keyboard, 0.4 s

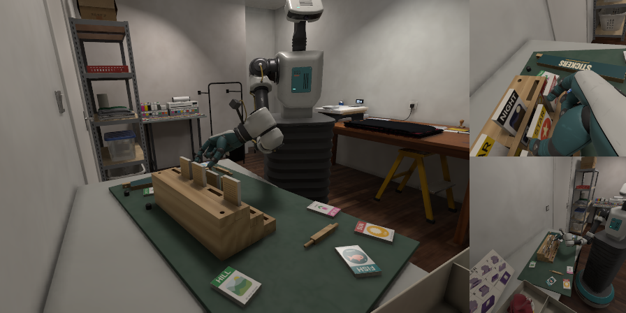R -108 234 738, -58 65 -49, -62 3 78, 42, tips 14 8 124, 15 85 125, 6 44 64, -10 42 57, -22 41 52. Base. Camera 387, -1 29 96, 100 4 0

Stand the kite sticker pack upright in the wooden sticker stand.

> a14 r7 w7 i9 q18 l5 z2 thumb 1 1 0 middle 0 0 6 ring 0 -3 4 little 0 0 4
